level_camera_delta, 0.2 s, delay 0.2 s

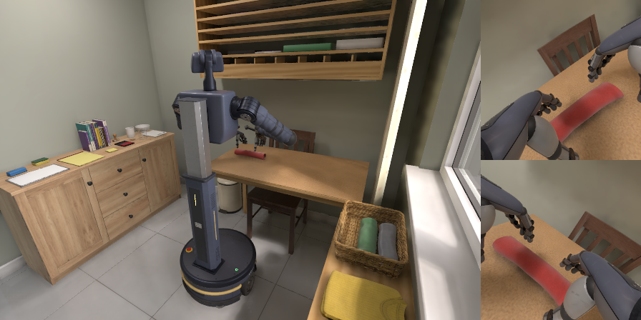R 110 637 1781, -17 98 12, 34 -5 94, 88, tips 14 -5 124, 21 98 126, 4 98 125, -12 99 122, -28 99 105. L -9 637 1851, 19 98 -10, -65 5 -76, 88, tips 15 5 125, 21 -98 125, 4 -99 126, -13 -98 122, -27 -95 107. Base. Camera 788, -1 39 92, 100 3 0

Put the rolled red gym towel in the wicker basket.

R504526535500501500499t500500500i500500500m500500500r500500500l500500500 L504525536t500500500i500500500m500500500r500500500l499497498 B500500500
